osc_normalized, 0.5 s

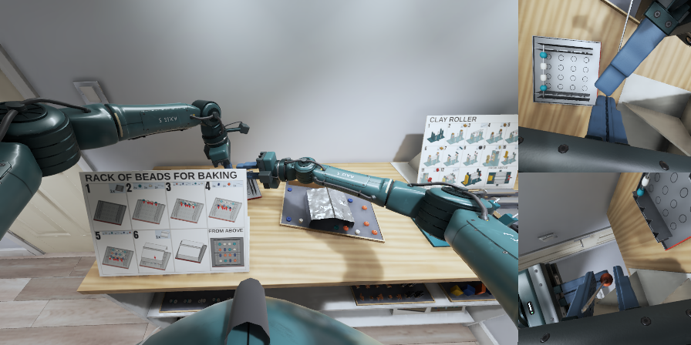R 586 33 171, 34 90 -27, -14 -23 -96, 25. L 582 71 170, 2 -21 -98, -100 -7 0, 1. Base. Camera 114 -4 571, 76 -3 -65, -4 -100 0

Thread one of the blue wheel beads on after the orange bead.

[-0.062, -0.246, 0.069, -0.127, -0.023, 0.015, 0.54, 0.000, 0.000, 0.000, 0.000, 0.000, 0.000, 1.00, 0.000, 0.000, 0.000]
